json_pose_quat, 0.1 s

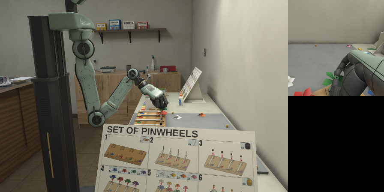R 511 41 122, 29 19 -94, 68 -73 7, 1, tips 22 41 128, 25 68 130, 8 54 76, -14 52 68. Base. Camera 476 -1281 498, -5 97 -22, 100 5 -2
{"arm": {"position": [0.511, 0.041, 0.122], "rotation": [0.033, -0.915, -0.363, -0.174], "gripper": 0.001, "thumb": [0.022, 0.041, 0.128], "index": [0.025, 0.068, 0.130], "middle": [0.008, 0.054, 0.076], "ring": [-0.014, 0.052, 0.068]}, "base": [0.000, 0.000, 0.000]}

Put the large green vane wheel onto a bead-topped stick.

{"arm": {"position": [0.511, 0.040, 0.120], "rotation": [0.040, -0.900, -0.399, -0.172], "gripper": 0.000, "thumb": [0.023, 0.046, 0.126], "index": [0.026, 0.063, 0.128]}}
